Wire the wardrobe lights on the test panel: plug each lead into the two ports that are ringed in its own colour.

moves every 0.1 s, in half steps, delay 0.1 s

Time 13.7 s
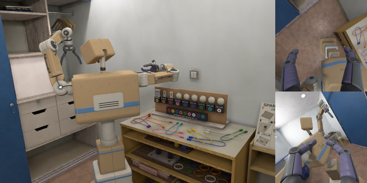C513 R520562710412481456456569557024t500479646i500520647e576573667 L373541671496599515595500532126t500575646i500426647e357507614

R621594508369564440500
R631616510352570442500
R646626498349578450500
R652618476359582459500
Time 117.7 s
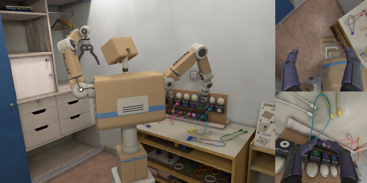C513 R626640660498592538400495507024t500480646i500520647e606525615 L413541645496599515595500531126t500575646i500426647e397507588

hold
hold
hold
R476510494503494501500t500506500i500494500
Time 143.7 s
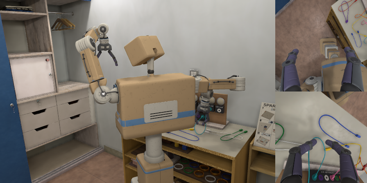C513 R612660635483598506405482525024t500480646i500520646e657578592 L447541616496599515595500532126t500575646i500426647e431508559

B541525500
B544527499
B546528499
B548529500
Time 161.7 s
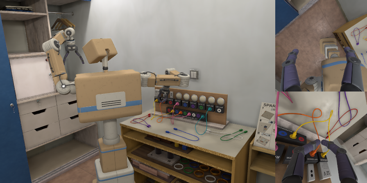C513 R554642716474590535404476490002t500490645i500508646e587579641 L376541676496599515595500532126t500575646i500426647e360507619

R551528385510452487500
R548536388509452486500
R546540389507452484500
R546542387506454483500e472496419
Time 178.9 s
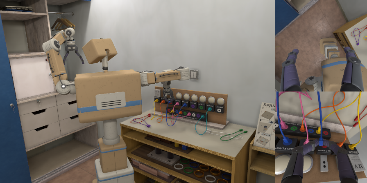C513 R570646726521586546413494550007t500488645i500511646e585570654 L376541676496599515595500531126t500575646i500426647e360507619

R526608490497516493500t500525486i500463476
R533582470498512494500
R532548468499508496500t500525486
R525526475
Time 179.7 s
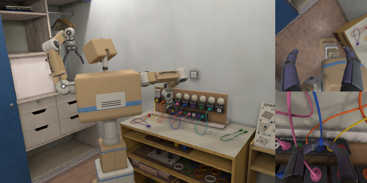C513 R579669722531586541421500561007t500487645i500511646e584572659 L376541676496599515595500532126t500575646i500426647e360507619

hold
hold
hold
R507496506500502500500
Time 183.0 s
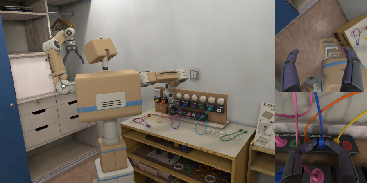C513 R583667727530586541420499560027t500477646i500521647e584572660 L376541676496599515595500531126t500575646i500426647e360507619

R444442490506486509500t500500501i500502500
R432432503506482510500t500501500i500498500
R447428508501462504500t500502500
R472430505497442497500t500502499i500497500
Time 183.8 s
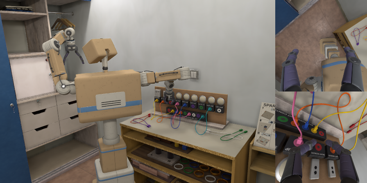C513 R569644727499586551400497502024t500479646i500520647e587566641 L376541676496599515595500532126t500575646i500426647e360507619

R471476488504436500500
R471488488504446500500
R478494489502460499500
R486496493503474501500
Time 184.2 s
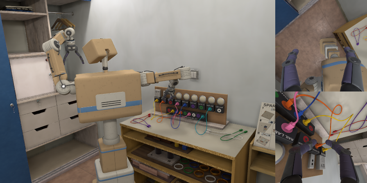C513 R563640725477585548409498459024t500479646i500520647e586565639 L376541676496599515595500531126t500575646i500426647e360507619

R491498495
R496498495500496500500
hold
hold
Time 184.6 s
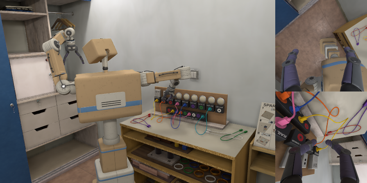C513 R561640724472584546413498451024t500479646i500520647e586565639 L376541676496599515595500531126t500575646i500426647e360507619

hold
B497498500
B491495500
B485491500
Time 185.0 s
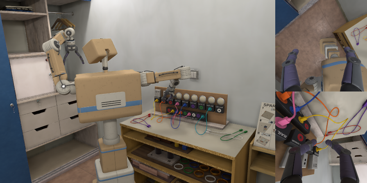C513 R562640724472585546413498451024t500479646i500520647e588565638 L377541675496599514595499532126t500575646i500426647e361507618

B479487500
B472483500
B466479501
B462476501
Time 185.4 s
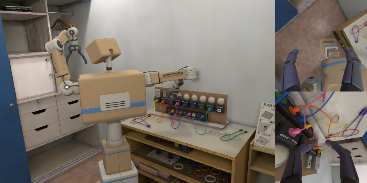C513 R574640713472584546413498451024t500479646i500520647e598565629 L389541664496599515595500532126t500575646i500426647e372507609

B458474500
B455472500
B452470500
B449469501
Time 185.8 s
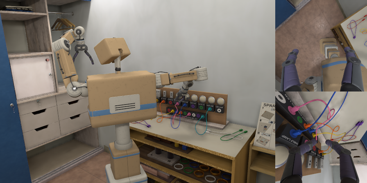C513 R590640701472584546413498451024t500479646i500520647e615565615 L405541652496599515595500532126t500575646i500426647e389507595

B447468501
B448468500
B448468500
B449469500
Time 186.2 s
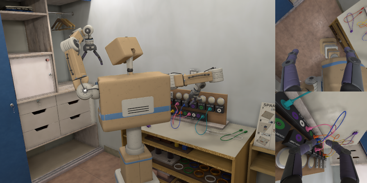C513 R610640684472584546413498451024t500479646i500520647e635565599 L425541635495599515595500532126t500575646i500426647e409507578

B450469501
B455472501
B458475500
B461476500
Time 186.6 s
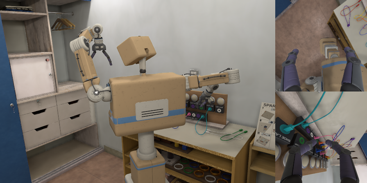C513 R628640669472584546413498451024t500479646i500520647e653565584 L443541620495599515595500532126t500575646i500426647e427508563

B467479500
B472482500
B477486500
B483490500
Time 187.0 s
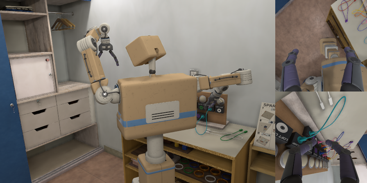C513 R639640660472584546413498451024t500479646i500520647e665565575 L454541610495599515595500532126t500575646i500426647e438508554

B490494500
hold
hold
hold
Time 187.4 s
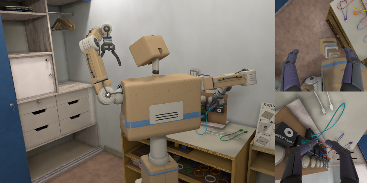C513 R641640658472584546413498451024t500479646i500520647e667565573 L456541608496599515595499532126t500575646i500426647e440508552

hold
hold
hold
hold
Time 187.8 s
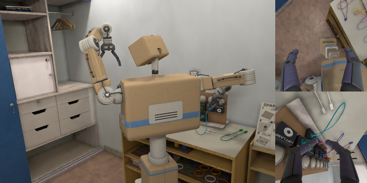C513 R641640658472584546413498451024t500479646i500520647e667565572 L456541608495599515595500532126t500575646i500426647e441507552

R497496499
hold
hold
R493514492500484500500t500504500i500495500
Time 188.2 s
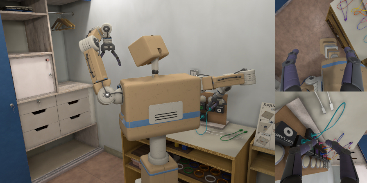C513 R641640658472584546413498451024t500479646i500520647e667565573 L456541609496599515595500532126t500575646i500426647e440507552

R486536486502468499500
R487566490502462499500t500504500i500495500
R494590496501464502500t500504500i500495500
R499604498503466503500t500504500i500495500
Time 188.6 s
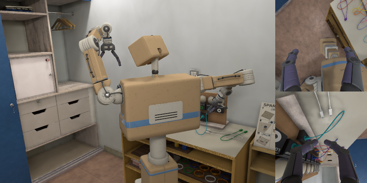C513 R639654656461584538428498430014t500484646i500515647e667568580 L456541608496599515595500532126t500575646i500426647e440507552

R501604497506470504500t500504500i500495500
R500580496507478502500t500504500
R500552496507484502500t500505498i500491496
R499530496504490500500t500502500i500499500
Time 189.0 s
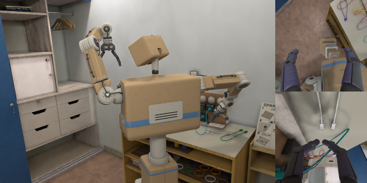C513 R639672656452581533442499418003t500489645i500509646e665574592 L456541609495599515595500532126t500575646i500426647e440507551

R499516496502496499500t500504498i500492497
R499508498t500508497i500488495
R499502498502500499500t500499501i500503501
R499500498
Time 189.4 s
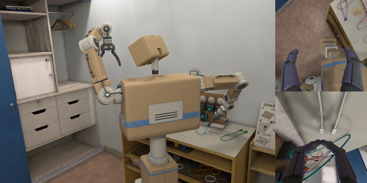C513 R639675656452581533444500417000t500492645i500505645e664575594 L456541608496599515595500532126t500575646i500426647e440507551

R499498498500500500500
hold
hold
R502510493500498500500
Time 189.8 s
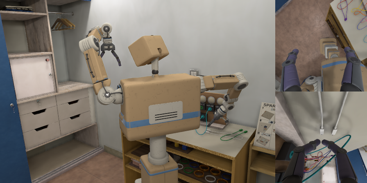C513 R639675656451581533444500417003t500490646i500509646e664575594 L456541608495599515595500532126t500575646i500426647e440507552

R504522490
R505522491501498502500
R504514494t500494500i500506500
Rt500492500i500508500
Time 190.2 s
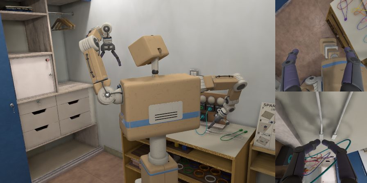C513 R640680655450581532445499416005t500489646i500510646e663577597 L456541609495599515595500532126t500575646i500426647e440507552

hold
hold
R497498499
R499510498
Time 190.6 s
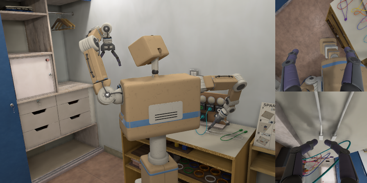C513 R640680655450581532445500416019t500482646i500517646e663577597 L456541608496599515595500532126t500575646i500426647e440507551

R499518498
R499516496
R499510496
R499504496
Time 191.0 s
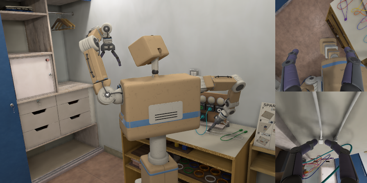C513 R640684655450581532445499416019t500482646i500517646e662579599 L456541608495599515595500532126t500575646i500426647e440507552

hold
hold
Rt500505500i500496500
hold
Rt500505500
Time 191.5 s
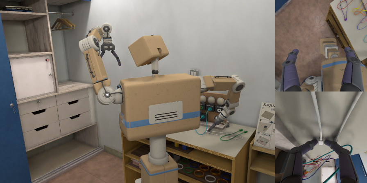C513 R640684655450581532445500416015t500484646i500515646e662580600 L456541608496599515595500532126t500575646i500426647e440507552

Rt500505500i500496500
Rt500501500i500501500
Rt500510496i500486494
Rt500519490i500472485
Rt500523487i500467481
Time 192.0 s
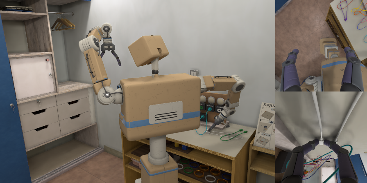C513 R640684655450581532445500416009t500488646i500512646e662580599 L456541608495599515595500532126t500575646i500426647e440507552

Rt500516492i500476488
Rt500510495i500484493
hold
hold
R506468500
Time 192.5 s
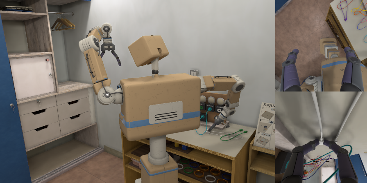C513 R640684655450581532445500416008t500488645i500512646e662580600 L456541608495599515595500532126t500575646i500426647e440507552

R516438498501504502500
R538422498500518504500
R561422502497532503500t500513495i500482492e516470444
R581436502493550503500t500511495i500484492e512480444
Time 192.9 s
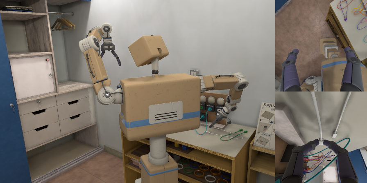C513 R646672655452580536438498422008t500488645i500512646e666573589 L456541608495599515595500532126t500575646i500426647e440507551

R594452504490568502500i500484493
R600470503487574501500
R603482504489576500500t500513495i500482492
R601494505490576497500
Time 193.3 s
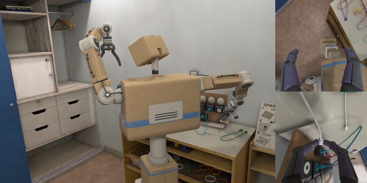C513 R667664657473583549408493461008t500488645i500512646e667570580 L456541608495599515595500532126t500575646i500426647e440507552

R602504502491578495500
R602512502493578494500t500515493i500478489
R599522500497578493500t500518491i500474486
R596530498502578493500t500520489i500471483
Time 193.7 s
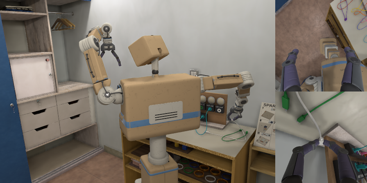C513 R690666658504586550402494517007t500488646i500512646e667572582 L456541608496599515595500532126t500575646i500426647e440507552

R595536497503576492500t500522488i500468481
R587542496506570487500t500524486i500465478
R578544497507564484500
R553532498508542488500
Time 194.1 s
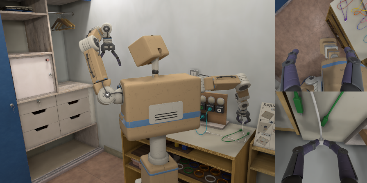C513 R711675657535584542424499565006t500489645i500512645e664578595 L456541608495599515595500532126t500575646i500426647e440507552

R527520498505522491500
R507508497
R499500498499502498500t500518491i500471484
Rt500512494i500479490
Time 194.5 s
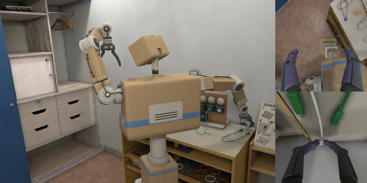C513 R718679657545581538435500576007t500489645i500512645e661580601 L456541608495599515595500532126t500575646i500426647e440507551

Rt500510496i500483493
R497498497
R497508497i500484493
R497520497
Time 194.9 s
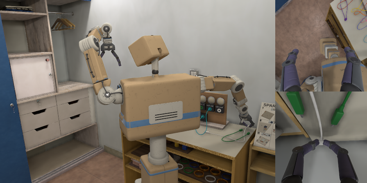C513 R717681657545581538435500576008t500488646i500512646e661581602 L456541608495599515595500532126t500575646i500426647e440507551

R499518496
R499510498t500508497i500488495
Rt500503499i500496499
R499498496t500499500i500501500
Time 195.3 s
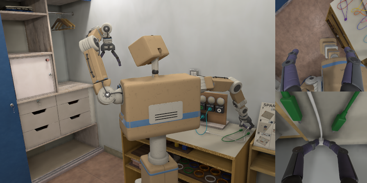C513 R717684658545581538435500576008t500487646i500512646e659584605 L456541609495599515595500532126t500575646i500426647e440507551

Rt500497500i500503500
R497496497t500495500i500505500
Rt500493500i500506500
Rt500495500
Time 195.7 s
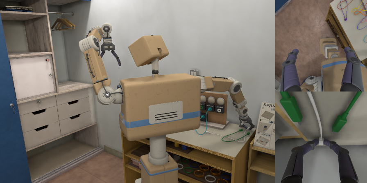C513 R717684657545581538435500576016t500483646i500516646e659584605 L456541608495599515595500532126t500575646i500426647e440507551

hold
hold
R499492496e502500493
R499488496e504498490
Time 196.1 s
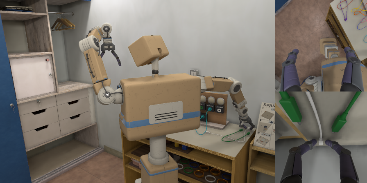C513 R717684657545581538435500576024t500479646i500520646e659584605 L456541608495599515595500532126t500575646i500426647e440507551

R499478496e507490486
R497468499e510484483
R499464496500504500500 L499498496
R494466490500510500500
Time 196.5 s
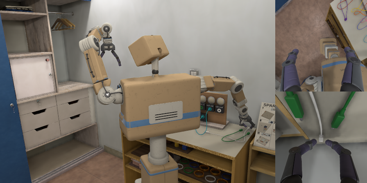C513 R717680657545581538436500577024t500479646i500520646e662580600 L456541608495599515595500532126t500575646i500426647e440507551

R482468466501522502500
R470474441500534504500
R462482427497538508500
R462492427496536510500
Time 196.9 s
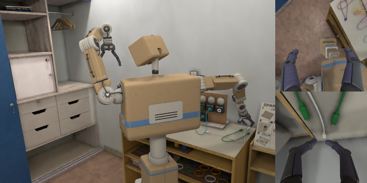C513 R713674649550582529451499587024t500479646i500520646e665574591 L456541608495599515595500532126t500575646i500426647e440507551

R472498440497526508500
R482500460497514503500
R489500477
R491500484498502501500
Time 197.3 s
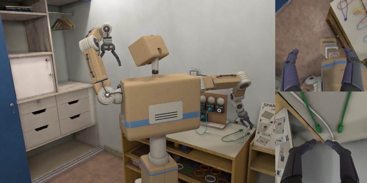C513 R708674637550585519465500594024t500479646i500520646e666572588 L456541608495599515595500532126t500575646i500426647e440507552

R496500489
R497498493
hold
hold
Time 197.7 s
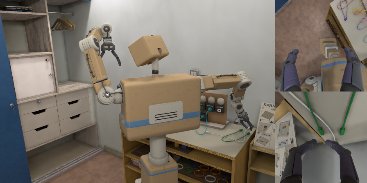C513 R707675636550585518466500594024t500479646i500520646e666572587 L456541608495599515595500532126t500575646i500426647e440507552

hold
R499518496500496500500
R498538494500492500500
R498538494
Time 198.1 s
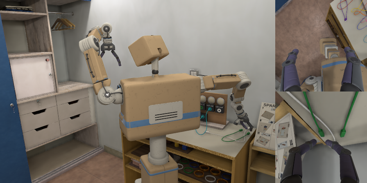C513 R707679636549585519463500593024t500479646i500520646e665574590 L456541608496599515595500532126t500575646i500426647e440507552

R499526496
R497518497
R497510497
R499502496
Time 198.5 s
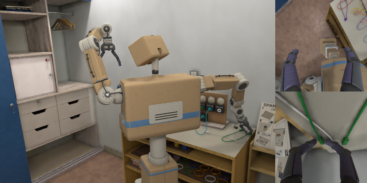C513 R707684635549585520463500593024t500479646i500520646e664576593 L456541608495599515595500532126t500575646i500426647e440507552

hold
hold
Rt500504500i500496500
hold
Rt500504500
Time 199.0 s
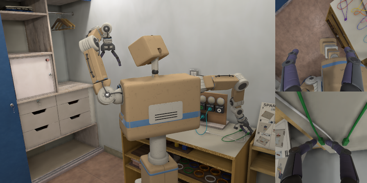C513 R707684635549585520463500593021t500481646i500518646e664576594 L456541608495599515595500532126t500575646i500426647e441507552

Rt500505500i500496500
Ri500496500
Rt500505500i500496500
Rt500505500i500496500
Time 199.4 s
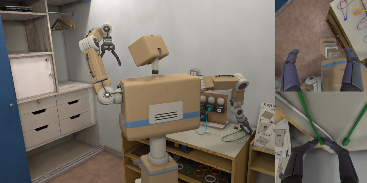C513 R707684635549585519463501593013t500485646i500514646e664576594 L456541608495599515595500532126t500575646i500426647e441507552

Rt500505498i500494498
Rt500514493i500479490
Rt500523487i500466479
Rt500525486i500463476
